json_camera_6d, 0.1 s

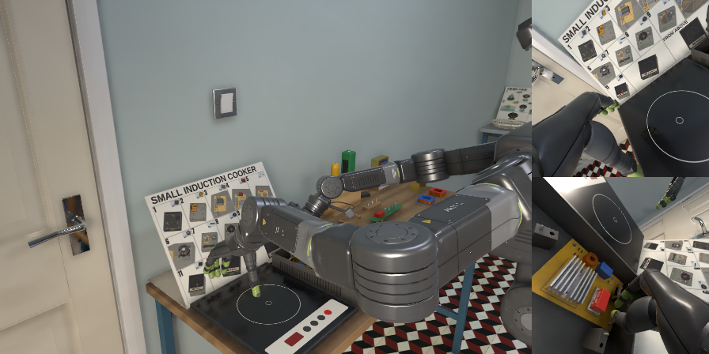R 89 227 1176, -16 86 48, -73 22 -65, 0, tips 15 36 124, 16 56 125, 7 44 74, -10 40 66, -21 39 59. L -61 228 868, 2 95 32, 70 22 -68, 96, tips 15 12 123, 21 -106 124, 4 -106 125, -13 -107 122, -28 -104 102. Base. Camera 627, -2 -95 -32
{"right": {"position": [0.089, 0.227, 1.176], "rotation": [0.663, 0.454, -0.595, -0.730, 0.217, -0.648], "gripper": 0.000, "thumb": [0.015, 0.036, 0.124], "index": [0.016, 0.056, 0.125], "middle": [0.007, 0.044, 0.074], "ring": [-0.010, 0.040, 0.066], "little": [-0.021, 0.039, 0.059]}, "left": {"position": [-0.061, 0.228, 0.868], "rotation": [0.714, -0.236, 0.659, 0.700, 0.221, -0.679], "gripper": 0.096, "thumb": [0.015, 0.012, 0.123], "index": [0.021, -0.106, 0.124], "middle": [0.004, -0.106, 0.125], "ring": [-0.013, -0.107, 0.122], "little": [-0.028, -0.104, 0.102]}, "base": [0.000, 0.000, 0.000]}

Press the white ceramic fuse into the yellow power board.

{"right": {"position": [0.090, 0.229, 1.176], "rotation": [0.666, 0.449, -0.595, -0.729, 0.221, -0.648], "gripper": 0.005, "thumb": [0.015, 0.036, 0.125], "index": [0.014, 0.070, 0.127], "middle": [0.007, 0.044, 0.073], "ring": [-0.010, 0.040, 0.066], "little": [-0.021, 0.039, 0.059]}, "left": {"position": [-0.062, 0.229, 0.868], "rotation": [0.714, -0.237, 0.659, 0.700, 0.221, -0.679], "gripper": 0.096, "thumb": [0.015, 0.012, 0.123], "index": [0.021, -0.106, 0.124], "middle": [0.004, -0.106, 0.125], "ring": [-0.013, -0.107, 0.122], "little": [-0.028, -0.104, 0.102]}, "base": [0.000, 0.000, 0.000]}
